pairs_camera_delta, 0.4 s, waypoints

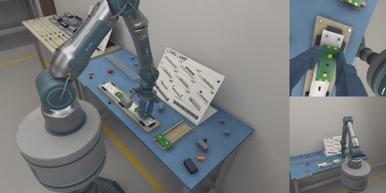R -12 100 1123, -13 85 51, -76 25 -60, 37. Base. Camera 853, 1 -77 -64

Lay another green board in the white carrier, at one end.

position x=-2 y=+6 z=+7 rotation rx=-3.2 ry=+1.3 rz=-2.4 grip=-37 | base forward=+0 left=+0 turn_left=+0.0
